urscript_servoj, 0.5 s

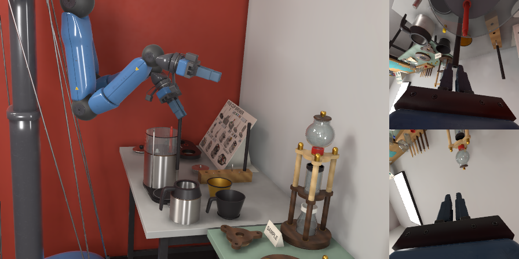R joints 30 -1 137 0 -58 0, 509 -463 545, 85 -49 -21, 50 87 0, 13. L joints -39 8 108 4 -77 -6, 483 -130 331, 45 -45 -77, 71 70 1, 13. Torso joints 845. Base. Camera 54 -1849 781, 26 92 -28, 96 -26 7
servoj([0.5236, -0.0143, 2.3973, 0.0019, -1.0187, -0.0045]) # right
rq_move(220) # right
servoj([-0.6814, 0.1396, 1.8889, 0.0693, -1.3352, -0.1063]) # left
rq_move(220) # left
set_torso([0.845])
set_base([0.000, 0.000, 0.0000])

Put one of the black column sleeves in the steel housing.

servoj([-0.6805, 0.0922, 1.7127, 0.0759, -1.1114, -0.1240]) # left
rq_move(255) # left
set_base([0.000, 0.000, 0.0001])
